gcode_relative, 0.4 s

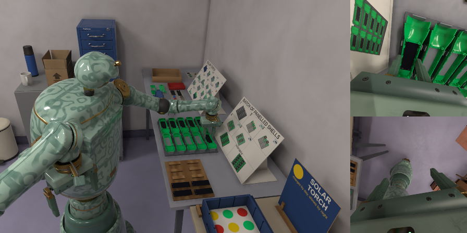R 238 -364 317, 1 1 -100, -43 -90 -1, 110. L 530 468 49, 0 0 -100, -91 -43 0, 38. Base. Camera 601 -789 895, -19 84 -51, 97 25 6

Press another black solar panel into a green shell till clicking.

T2 G91 G1 X0.0 Y-0.9 Z0.8 A0.0 B0.1 C-0.5 S0.0
